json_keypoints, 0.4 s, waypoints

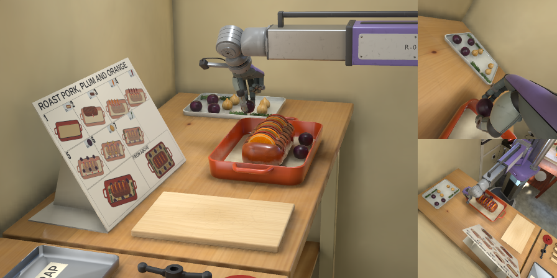R 690 73 94, -16 -5 -99, 28 -96 0, 32, tips 16 20 122, 24 67 123, 6 68 122, -8 29 67, -17 31 59. Base. Camera -222 1684 648, 51 -79 -33, -84 -54 -2
{"arm": {"points": [708.3, 79.3, 212.3, 682.4, 98.4, 93.8, 696.8, 48.4, 94.0], "thumb": [16.0, 20.2, 121.8], "index": [23.6, 67.0, 122.9], "middle": [6.1, 67.6, 122.4], "ring": [-8.1, 29.1, 67.1], "little": [-16.9, 30.8, 59.2]}, "base": [0.0, 0.0, 0.000]}

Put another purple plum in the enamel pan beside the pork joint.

{"arm": {"points": [687.8, 116.8, 197.8, 663.1, 129.4, 79.5, 673.4, 93.6, 79.4], "thumb": [15.7, 27.6, 120.3], "index": [23.0, 62.4, 122.0], "middle": [6.2, 63.6, 121.2], "ring": [-8.3, 29.2, 65.6], "little": [-16.5, 30.8, 60.3]}, "base": [-0.3, 0.0, 0.000]}
